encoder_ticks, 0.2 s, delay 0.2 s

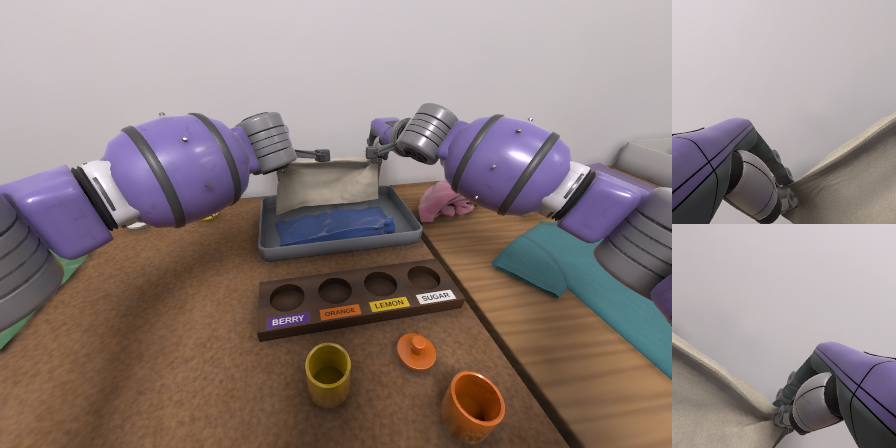R joints 115 42 -71 80 30 -47 53, 781 -223 129, 53 -1 -85, 85 -1 53, 0, tips 14 46 124, 22 55 126, 4 56 125, -13 48 122. L joints 125 11 -88 67 25 -58 74, 783 -14 129, 53 0 -85, -85 1 -53, 0, tips 16 -38 124, 21 -50 125, 4 -45 124, -13 -47 122. Torso joints 269. Base. Head -12 35. Camera 213 -18 367, 80 -16 -58, -20 -98 0
3356,2524,1235,2957,2395,1514,2653,0,14,46,124,22,55,126,4,56,125,-13,48,122,3472,2174,1051,2808,2327,1383,2889,0,16,-38,124,21,-50,125,4,-45,124,-13,-47,122,269,0,0,2048,1917,2451

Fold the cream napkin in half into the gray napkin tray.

3309,2564,1245,3040,2348,1494,2702,0,20,82,103,19,29,114,5,45,120,-13,48,122,3440,2209,1046,2902,2279,1337,2937,0,20,-74,104,19,-29,114,5,-36,118,-13,-47,122,269,0,0,2048,1917,2451
